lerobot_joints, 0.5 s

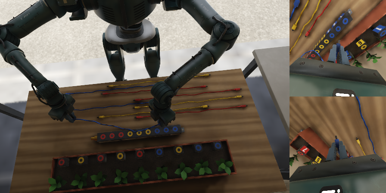R joints 76 62 -88 104 72 -69 -25, 492 -300 961, 26 4 -96, -91 35 -23, 11. L joints 90 27 -99 85 78 -74 3, 561 114 998, 25 1 -97, 82 53 21, 11. Torso joints 472. Base. Camera 748 55 1729, -40 0 -92, 9 100 -4
{"right_j1.pos": 76.4, "right_j2.pos": 62.4, "right_j3.pos": -88.4, "right_j4.pos": 104.4, "right_j5.pos": 72.3, "right_j6.pos": -68.8, "right_j7.pos": -25.0, "right_grip.pos": 10, "left_j1.pos": 90.3, "left_j2.pos": 27.2, "left_j3.pos": -99.0, "left_j4.pos": 85.2, "left_j5.pos": 78.2, "left_j6.pos": -74.0, "left_j7.pos": 2.8, "left_grip.pos": 10, "t1.pos": 471.9, "forward.pos": 0.0, "left.pos": 0.0, "turn_left.pos": 0.0}

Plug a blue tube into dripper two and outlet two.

{"right_j1.pos": 70.1, "right_j2.pos": 67.7, "right_j3.pos": -84.8, "right_j4.pos": 115.0, "right_j5.pos": 67.4, "right_j6.pos": -53.0, "right_j7.pos": -5.6, "right_grip.pos": 0, "left_j1.pos": 87.7, "left_j2.pos": 34.6, "left_j3.pos": -94.7, "left_j4.pos": 91.0, "left_j5.pos": 68.8, "left_j6.pos": -60.8, "left_j7.pos": 16.8, "left_grip.pos": 0, "t1.pos": 471.7, "forward.pos": 0.0, "left.pos": 0.0, "turn_left.pos": 0.0}
